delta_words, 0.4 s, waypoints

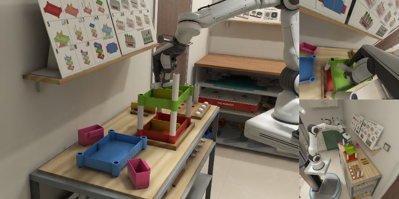R 64 392 1417, -3 100 -2, -48 1 88, 8, tips 21 46 177, 22 88 179, 9 64 89, -14 60 79, -31 60 72. Base. Camera 667, 1 31 95, 100 -3 0

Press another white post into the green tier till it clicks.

R left 45 up 27 near 12 tipaway 14 ccw 16 tipright 18 close 8t501511497i502489497m500500500r500500500l501500500 B500500500
